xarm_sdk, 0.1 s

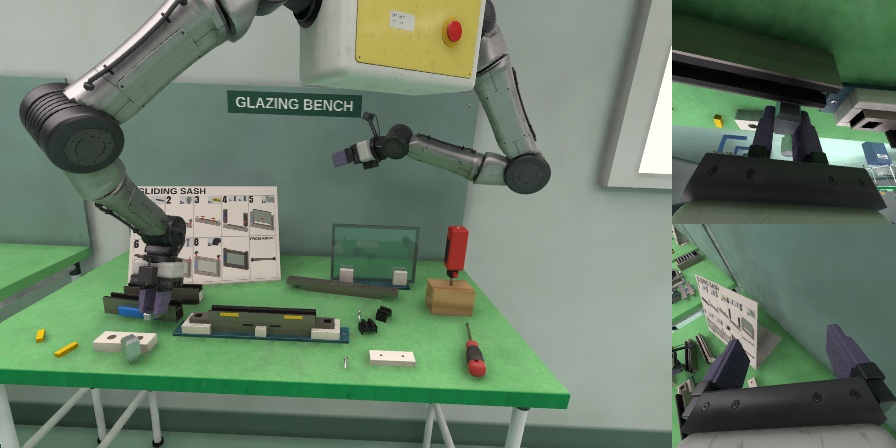R 329 -116 366, 85 40 -34, 42 -91 0, 94. L 221 436 52, -27 21 -94, -61 -80 -1, 24. Base. Camera -591 440 455, 84 -48 -26, -49 -87 4
right.set_servo_cartesian([328.7, -115.9, 366.0, 179.9, -70.1, 25.1])
right.set_gripper_position(850)
left.set_servo_cartesian([221.4, 436.1, 52.5, -179.5, 20.0, -37.1])
left.set_gripper_position(214)
base.move(0.0, 0.0, 0.0)

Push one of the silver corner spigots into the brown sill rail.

right.set_servo_cartesian([328.8, -115.8, 366.0, 179.9, -70.1, 25.1])
left.set_servo_cartesian([221.1, 436.6, 75.5, -179.6, 20.1, -37.1])
left.set_gripper_position(4)
